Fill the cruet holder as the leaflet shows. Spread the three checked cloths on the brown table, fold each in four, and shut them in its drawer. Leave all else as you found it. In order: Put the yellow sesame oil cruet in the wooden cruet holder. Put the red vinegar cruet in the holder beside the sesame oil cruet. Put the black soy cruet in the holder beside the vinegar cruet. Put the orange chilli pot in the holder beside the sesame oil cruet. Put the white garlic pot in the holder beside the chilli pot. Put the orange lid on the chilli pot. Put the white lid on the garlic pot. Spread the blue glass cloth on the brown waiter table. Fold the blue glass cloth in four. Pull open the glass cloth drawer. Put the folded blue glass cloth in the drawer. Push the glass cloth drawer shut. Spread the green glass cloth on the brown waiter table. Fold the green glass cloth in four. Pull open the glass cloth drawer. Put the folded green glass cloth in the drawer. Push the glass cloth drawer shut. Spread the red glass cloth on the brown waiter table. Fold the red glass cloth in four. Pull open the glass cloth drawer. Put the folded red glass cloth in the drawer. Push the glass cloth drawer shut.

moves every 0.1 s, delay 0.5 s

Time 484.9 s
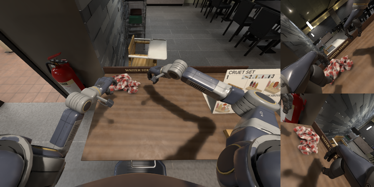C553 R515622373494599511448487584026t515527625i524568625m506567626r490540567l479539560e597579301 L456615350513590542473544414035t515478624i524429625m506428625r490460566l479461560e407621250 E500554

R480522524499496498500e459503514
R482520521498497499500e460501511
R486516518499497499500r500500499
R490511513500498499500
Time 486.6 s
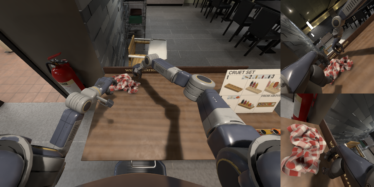C553 R491641401500600500432500574026t515526625i524568625m506567626r490540566l479539560e556579320 L456615350513590542473544414035t515478624i524429625m506428625r490460566l479461560e407621250 E500554

R501511498
R501515498
R501517498
R501518497
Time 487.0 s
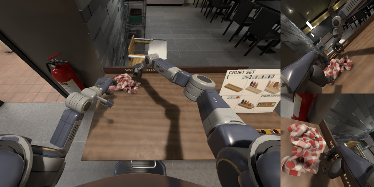C553 R492641401500600500432500574026t515526625i524568625m506567626r490540566l479539560e556579320 L456615350513590542473544414035t515478624i524429625m506428625r490460566l479461560e407621250 E500554

R500517497
R499514497
R500510497
R500506498
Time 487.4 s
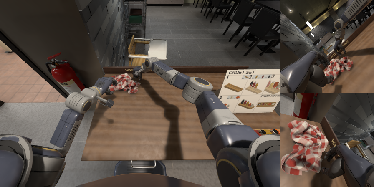C553 R492647400500600500432500574026t515526625i524568625m506567626r490540566l479539560e555581319 L456615350513590542473544414035t515478624i524429625m506428625r490460566l479461560e407621250 E500554

hold
hold
hold
R501500498
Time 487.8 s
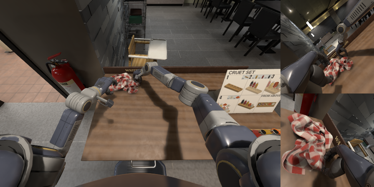C553 R492655400500600500432500574026t515526625i524568625m506567626r490540566l479539560e552585318 L456615350513590542473544414035t515478624i524429625m506428625r490460566l479461560e407621250 E500554

R501502498
R501503498
R500504499
R500504499
R501505498t500501499
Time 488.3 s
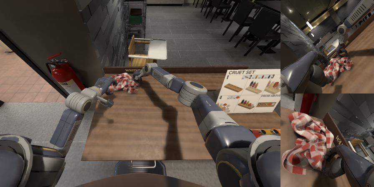C553 R492656400500600500432500574026t515526625i524568625m506567626r490540566l479539560e551586318 L456615350513590542473544414035t515478624i524429625m506428625r490460566l479461560e407621250 E500554

hold
hold
hold
Rt500503500i499499500m500497499
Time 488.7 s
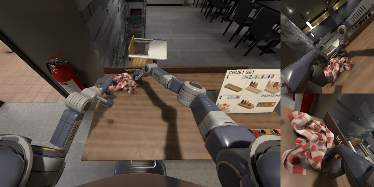C553 R491657400500600500432500574027t515525625i524568625m506567626r490540566l479539560e550586318 L456615350513590542473544414035t515478624i524429625m506428625r490460566l479461560e407621250 E500554

Rt501509498i499497499m500495498r500500498l500500498
Rt502520495i499491498m499490496r500500497
Rt504532487i498484495m499485493r500500497l501500497
Rt504533484i498482494m499484493r500500497
Ri498486495m500488495r500500497l501501498
R502503497t502520490i498485495m500491497r500500497l501501498
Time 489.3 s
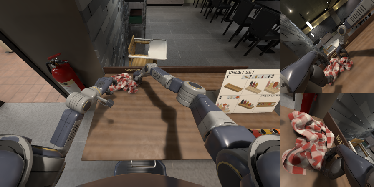C553 R492657400500600500432500574026t515526624i524567625m506566625r490540566l479539560e550586318 L456615350513590542473544414035t515478624i524429625m506428625r490460566l479461560e407621250 E500554

Rt503519490i498484494m500494498r500500497l500500498
Rt503520489i498482494m499493498l500500498
Rt503521488i497481493m499492497r500501497l500500498
Rt503520488i496481493l500501498
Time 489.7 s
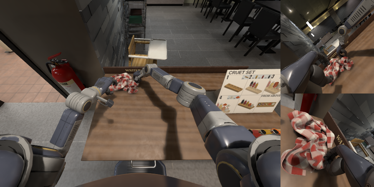C553 R492657400500600500432500574000t517549617i523559623m505550618r490540562l479539556e550587318 L456615350513590542473544414035t515478624i524429625m506428625r490460566l479461560e407621250 E500554

R501504497t503516490i495482493m500495498l500501498
Rt502517490m499495499r500501499
Rt502518489i493484493l500501499
R501503497m499494498r499502499
